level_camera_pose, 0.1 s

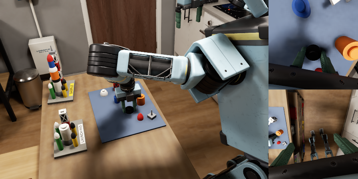R 229 425 1106, 0 100 0, 85 0 52, 110. L -67 746 881, -1 100 -1, 97 1 26, 39. Base. Camera 768, -3 58 81, 100 6 0
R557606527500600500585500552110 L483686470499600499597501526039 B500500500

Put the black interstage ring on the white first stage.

R557606526 L483685470499600499597501526000
